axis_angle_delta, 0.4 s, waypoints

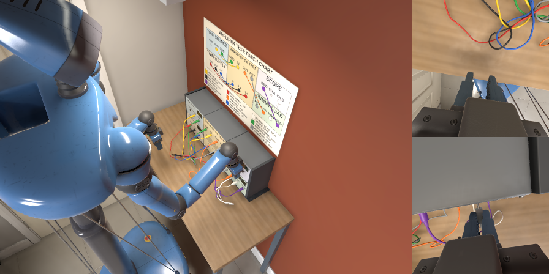R 547 -127 181, 24 -1 -97, 1 -100 1, 11. L 314 260 152, 14 0 -99, 0 -100 0, 27. Base. Camera 20 -718 1318, 35 57 -74, 85 -52 0

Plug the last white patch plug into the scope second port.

right position: 2.1 0.0 0.0; rotation: 0.61 -0.79 -0.01 0.5; gripper: 0.0
left position: 0.0 0.0 0.0; rotation: -0.55 -0.53 0.64 0.2
base: 0.0 0.0 0.0
